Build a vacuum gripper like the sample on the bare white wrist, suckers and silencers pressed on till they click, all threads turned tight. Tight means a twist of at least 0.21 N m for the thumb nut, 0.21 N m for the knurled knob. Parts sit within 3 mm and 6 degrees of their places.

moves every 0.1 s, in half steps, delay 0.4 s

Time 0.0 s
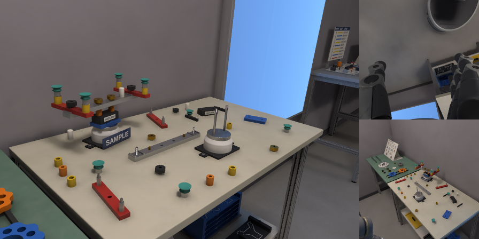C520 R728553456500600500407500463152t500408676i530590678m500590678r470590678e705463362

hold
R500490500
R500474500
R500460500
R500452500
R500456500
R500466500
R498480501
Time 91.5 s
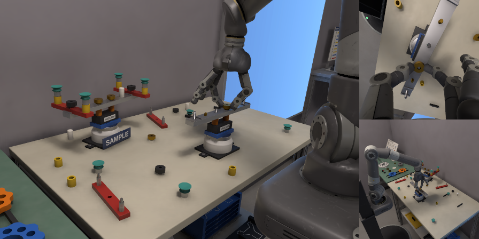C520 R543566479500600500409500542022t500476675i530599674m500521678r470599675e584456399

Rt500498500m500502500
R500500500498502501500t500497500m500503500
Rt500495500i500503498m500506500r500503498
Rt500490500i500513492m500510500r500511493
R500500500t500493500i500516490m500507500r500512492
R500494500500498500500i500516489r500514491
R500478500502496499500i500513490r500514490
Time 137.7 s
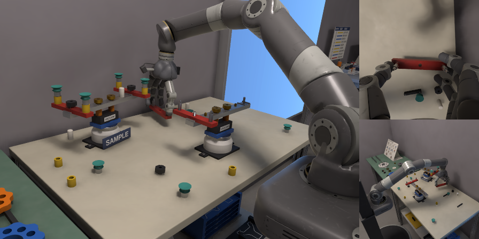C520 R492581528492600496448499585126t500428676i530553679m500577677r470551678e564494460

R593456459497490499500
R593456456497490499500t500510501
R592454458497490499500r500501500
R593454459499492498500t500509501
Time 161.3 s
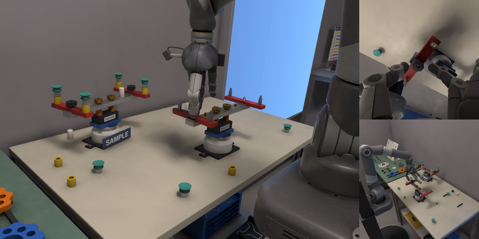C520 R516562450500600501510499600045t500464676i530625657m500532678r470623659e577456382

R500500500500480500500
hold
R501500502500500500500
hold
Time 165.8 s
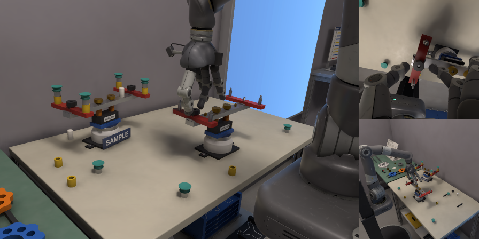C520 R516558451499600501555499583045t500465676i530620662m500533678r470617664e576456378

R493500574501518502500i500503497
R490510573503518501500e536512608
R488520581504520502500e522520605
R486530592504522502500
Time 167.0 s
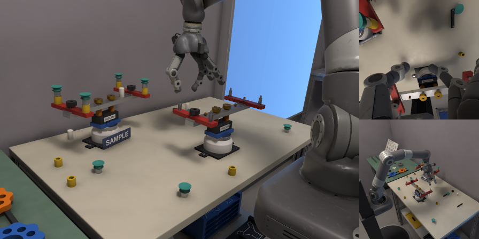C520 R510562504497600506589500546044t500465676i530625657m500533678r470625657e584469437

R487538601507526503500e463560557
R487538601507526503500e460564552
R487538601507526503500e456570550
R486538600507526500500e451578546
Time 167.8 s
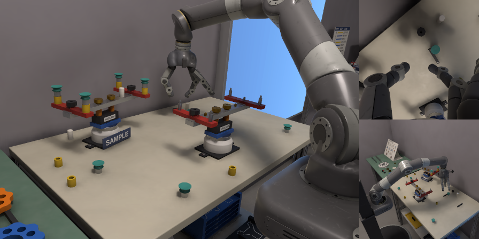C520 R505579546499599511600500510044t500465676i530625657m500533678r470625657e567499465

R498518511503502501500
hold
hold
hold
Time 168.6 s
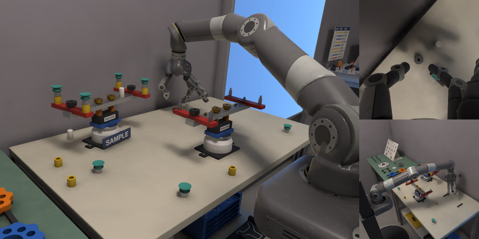C520 R503588561501599514600500497044t500465676i530625657m500533678r470625657e559513470

R499544506
R499546506
R499538506
R500526504
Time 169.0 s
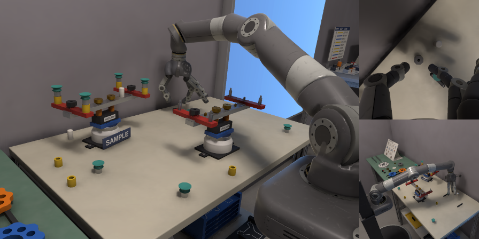C520 R503591561500599515600500497044t500465676i530625657m500533678r470625657e560514471

R501512502
hold
hold
hold
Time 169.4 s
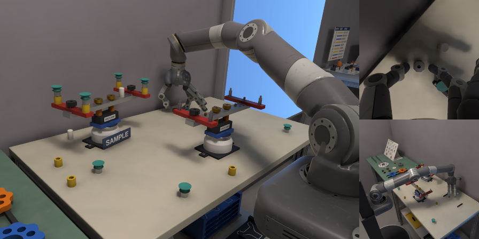C520 R503600562500599515600500497044t500465676i530625657m500532678r470625657e559518472

Rt500508500m500492500
Rt500512500m500488500
Rt500512500m500488500
Rt500512500m500488500
Rt500502500m500499500
R500502500t500503498i500497503m500492497r500497503
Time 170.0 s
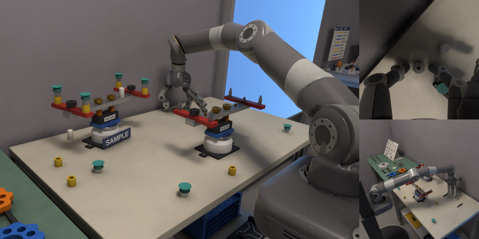C520 R503600562500599515600501497033t500470676i530625657m500527678r470625657e559518472

Rt500507496i500493506m500485493r500494505
Rt500510495m500482492r500493506
R501490497500498500500i500492506m500483493r500492506
R503472493502492499500t500512496i500492506m500483494r500492506
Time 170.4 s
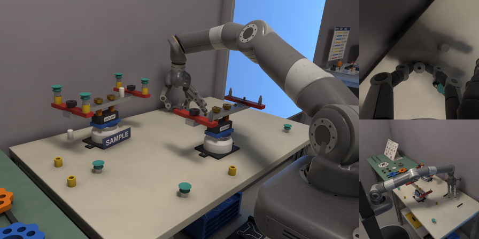C520 R503600562500599515600501497024t500476677i530625657m500523679r470625657e559518472

R511452484502484499500i500492506r500492506
R522442471500474500500i500492505r500492505
R534440461498466501500t500511497i500492505r500492505e564430480
R543446453498464501500i500492505r500492505e572430475
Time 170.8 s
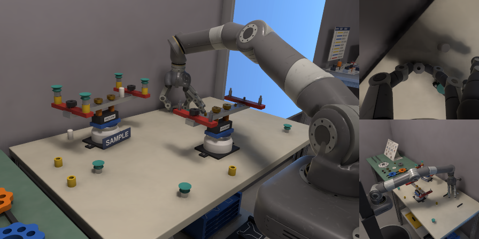C520 R503598562500599515600500498022t500475675i530617663m500521677r470617663e560515471

R547450451499464498500i500492505r500492505e569432470
R547452448499462498500i500492504r500492505e565438465
R547454448497462499500r500492504e562444463
R550456449497464499500e561450461
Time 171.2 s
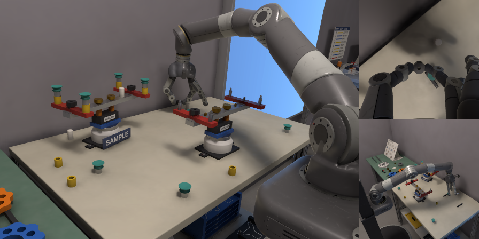C520 R510585554496599515597501523022t500476675i530606671m500521678r470606670e573500467

R548454450498464501500i500496502
R547454448498464501500r500497501
R548454450497464499500
R548454450497464499500
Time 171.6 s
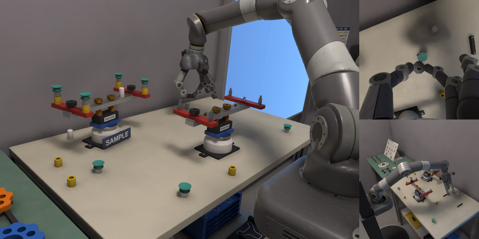C520 R520575542493599514587499549022t500476675i530598675m500521678r470597675e587487458

R548456450497462499500
R548454450497462499500e542472454
R548454450497464499500
R548456450497464499500
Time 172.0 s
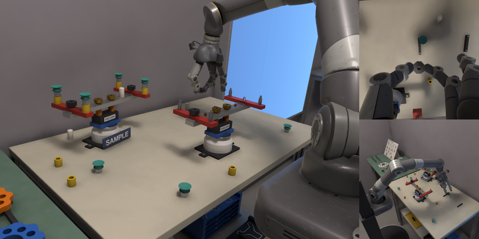C520 R529566532489599512572499569022t500476675i530595676m500521678r470594676e598477446

R547456448496464500500
R549458447497464499500e527478447
R552466445497462499500
R554472444497462499500
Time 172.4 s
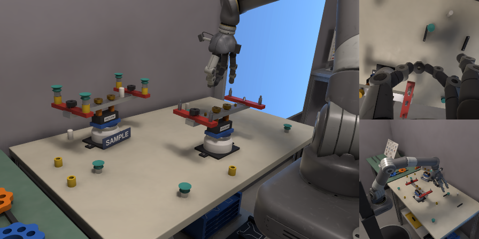C520 R540556521487599509550499587022t500476675i530595677m500521678r470594676e606469434

R551482446497466499500
R548500450497468499500
R539520461496470500500e524498475
R527540475497472499500e534510502
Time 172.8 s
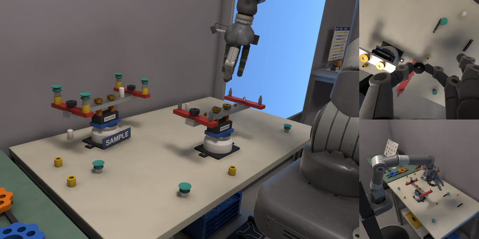C520 R552548507485599504520499598022t500476675i530595677m500521678r470594676e611464420

R514546489497478499500e529514515
R506540494497486499500
R501526497498492501500
R500512500
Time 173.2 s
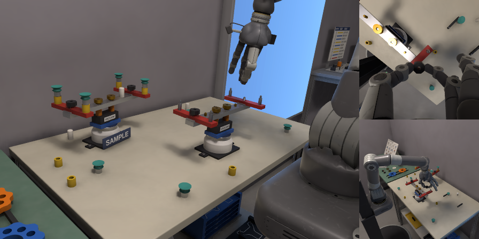C520 R561552498485599500497500600022t500476675i530595677m500521678r470594676e615463413

hold
hold
hold
R501502502502500499500
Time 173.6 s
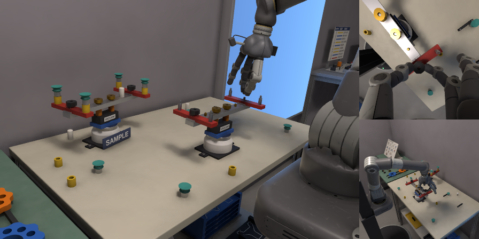C520 R561558498484599497489501599022t500476675i530595677m500521678r470594676e618465416

R500506500
R499510498
R500510500
R500510500502500499500
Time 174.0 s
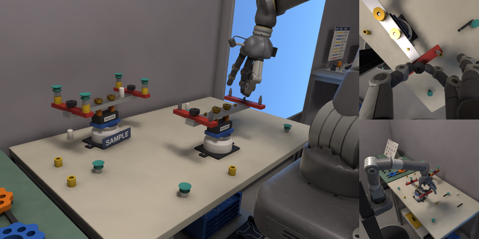C520 R561558498484599498489501599022t500476675i530595677m500521678r470594676e618464415

R502510499
R502512499
R500510500
R500504500
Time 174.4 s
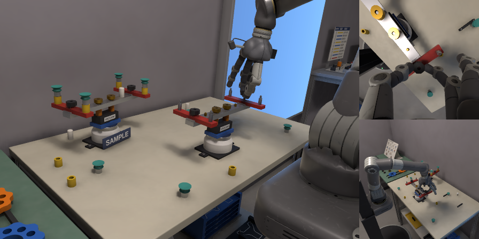C520 R561561498485599498489500599022t500476675i530595677m500521678r470594676e618465416

hold
hold
R500502500503520501500
R502502499502542499500
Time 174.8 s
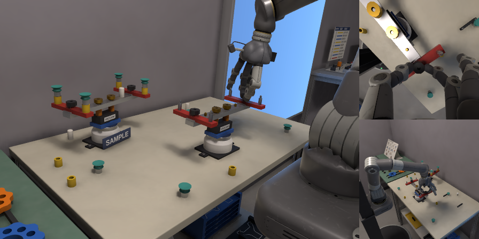C520 R561562497485599499489500599022t500476675i530595677m500521678r470594676e618465416

R501502497500554500500e452476467
R499504498500560500500e426470459
R499502498500556500500e415474460
R499502498500548500500e429482467
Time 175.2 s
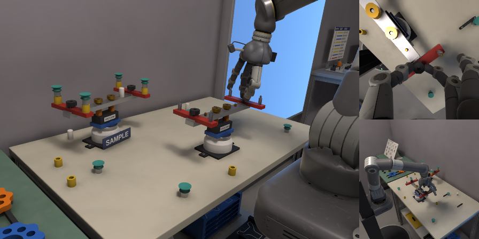C520 R561562497485599501500499600022t500476675i530595677m500521678r470594676e615463413

R500502500500528500500
hold
hold
R500500500
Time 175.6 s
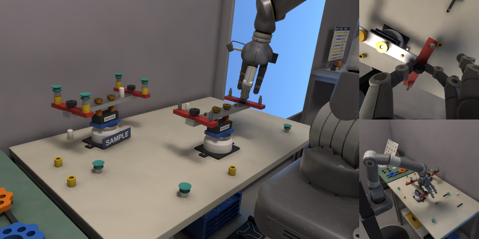C520 R561562497487599507540499591022t500476675i530595677m500521678r470594676e599457405

hold
hold
hold
R500502500t500510497m500485495
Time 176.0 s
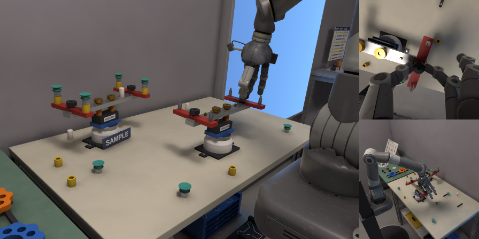C520 R561562497488599508547499588022t500476675i530595677m500521678r470594676e598457405

Rt500504499m500494498
R500502500501500502500t500499500m500501500e487498494
Rt500498500m500502500e484498494
R500502500t500497500m500503500
Rt500496500m500503500
R500500504496500493500t500491500i500512493m500509500r500513494e501502516
R501498509491500487500i500518490m500508500r500517491
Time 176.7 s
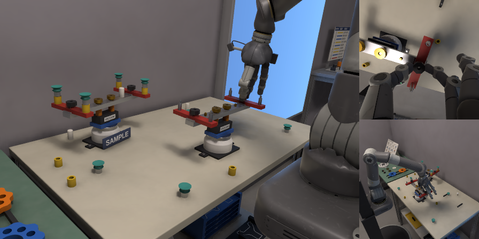C520 R561562497487599508547499588024t500475676i530595677m500523678r470594676e596457404

R499500510489500483500i500524485r500517490
R502500511491502482500i500519487r500516489
R502500506494500487500t500499500i500512491r500514489
Ri500507494r500511491
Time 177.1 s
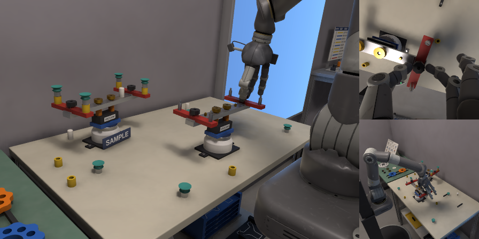C520 R561562498492600505547500588039t500468676i530603672m500530678r470604672e597458407

R500500500r500507495
hold
R498500501
R494500509
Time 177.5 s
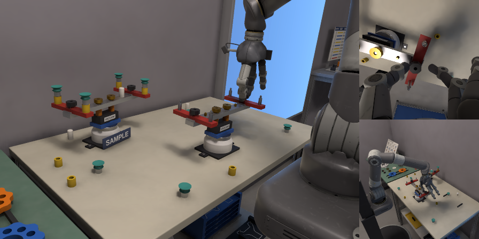C520 R562563499500600500548500588044t500465676i530622660m500532678r470619661e599460414

R489500519
R489500526t500501500
R492502529
R498502527t500504500
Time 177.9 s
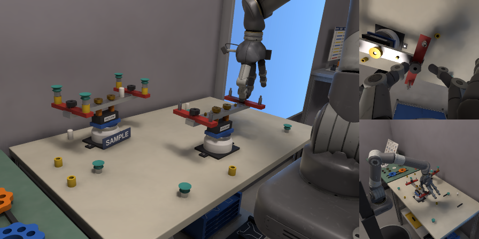C520 R562562500501600500547500588045t500465676i530624657m500533678r470624657e599460415

R506500527501500502500
R513500525t500506499
R521500522t500507499
R529500515
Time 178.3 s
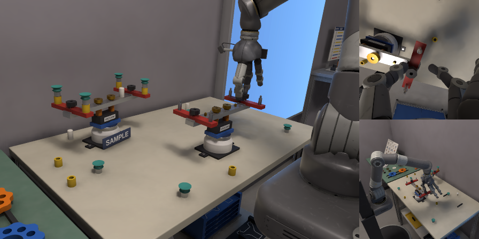C520 R559563504501600500547500588047t500462676i530624657m500533678r470624657e601462421

R534500509t500508498
R538500499t500506498e513500494
R532500491e511498488
R526502485t500498500e505494482
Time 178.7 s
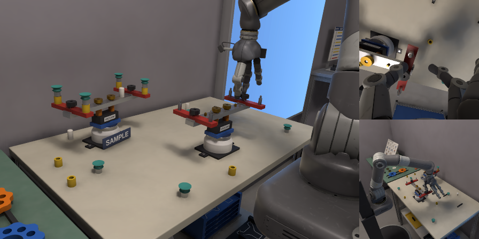C520 R561562509499600500548500588047t500462677i530624657m500533678r470624657e602464424

R519502481t500496501
R513502475t500494502
R508502471t500493502
R500502471t500492502
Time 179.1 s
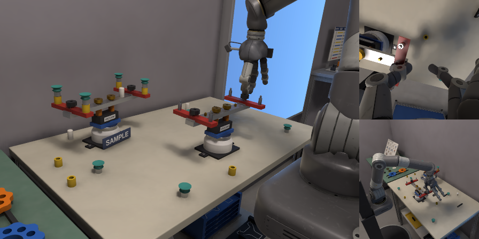C520 R568562510500600500548500588037t500472674i530624657m500533678r470624657e605463422

R493502471t500491503
R483500473t500489503
R478500476t500489502
R473500484t500490502
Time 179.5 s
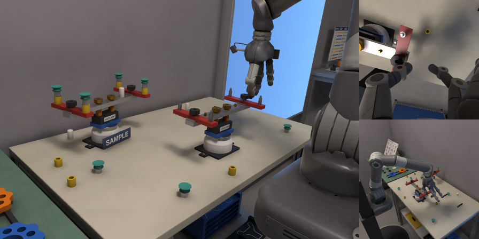C520 R571562505500600501548500588037t500472674i530624657m500533678r470624657e603461416

R466500491t500491501
R467502497
R472500504t500498500
R478500510t500502500
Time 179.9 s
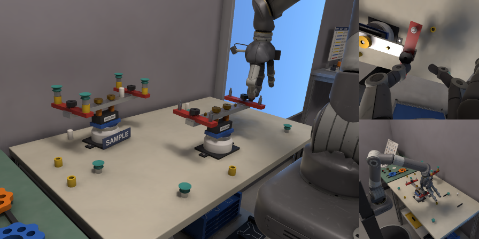C520 R569562500500600500547500588044t500465676i530624657m500533678r470624657e600459413

R481500515t500505499
R487500520t500506499
R492500524
R500500526t500505499e514512529
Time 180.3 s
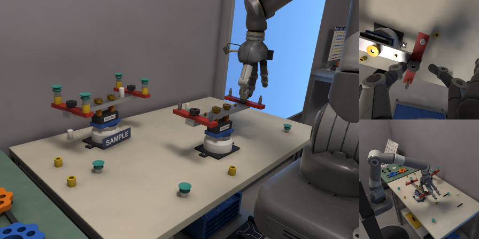C520 R562562500500600500547500588050t500459677i530624657m500533678r470624657e600460415

R506500525t500506499
R513500525t500507499
R521500522
R530500517t500508498
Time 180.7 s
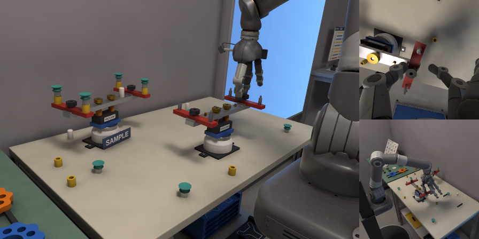C520 R559563505500600500547500588048t500461677i530624657m500533678r470624657e602462421

R534500509t500508498
R534500497t500506498
R530500490
R524502485t500498501
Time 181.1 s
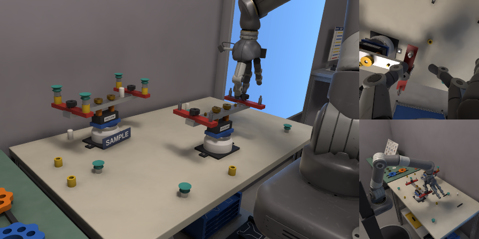C520 R561562510499600500548500588047t500463676i530624657m500533678r470624657e603464425

R520502480t500496501
R515500476t500494502
R509500473t500493502
R500502471t500492502
